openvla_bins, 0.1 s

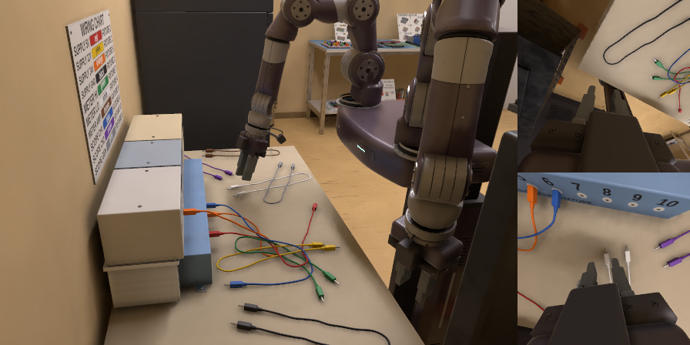R -46 5 1250, -28 93 26, -50 -37 78, 30. L 260 187 685, 6 80 59, -55 -47 69, 32. Base. Camera 1415, 1 -90 -43

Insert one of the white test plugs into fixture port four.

128 132 130 128 128 128 81 128 128 128 128 128 128 86 128 128 128
